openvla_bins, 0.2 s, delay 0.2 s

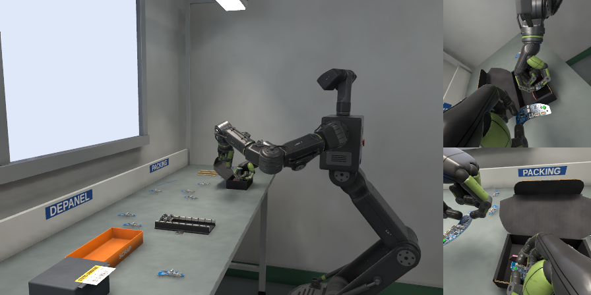R 106 168 1731, -17 85 -50, -92 4 38, 5, tips 17 32 106, 18 59 108, 6 45 65, -10 42 58, -22 41 53. L 35 102 1647, -1 99 14, -13 14 -98, 7, tips 18 -31 107, 18 -61 107, 6 -45 65, -10 -42 57, -22 -42 52. Base. Camera 444, 1 -99 -14

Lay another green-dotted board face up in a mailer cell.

128 128 128 128 128 128 34 128 124 128 127 133 128 128 128 128 128 128 129 128 128 128 128 128 128 128 128 128 9 128 128 128 128 128 128 128 128 128 128 128 128 128 128 128 128 128 128
